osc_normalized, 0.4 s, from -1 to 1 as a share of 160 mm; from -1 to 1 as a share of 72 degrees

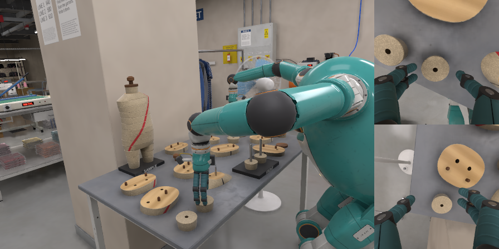R 490 -609 830, 0 0 -100, 13 99 0, 85, tips 0 -52 145, 12 51 146, -12 50 146. L 461 309 775, 0 -1 -100, 9 -100 1, 77, tips 0 47 146, 12 -46 147, -12 -46 147. Base. Camera 253 1020 1195, 32 -92 -24, -95 -31 -7

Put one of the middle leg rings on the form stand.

[0.000, 0.000, 0.000, 0.000, 0.000, 0.000, -0.35, 0.000, 0.000, 0.000, 0.000, 0.000, 0.000, 0.000, 0.000, 0.000, -0.003, 0.007, -0.128, 0.000, 0.000, 0.000, -0.06, 0.000, -0.036, -0.002, 0.000, 0.035, -0.002, 0.000, 0.035, -0.002, 0.000, 0.000, 0.000]
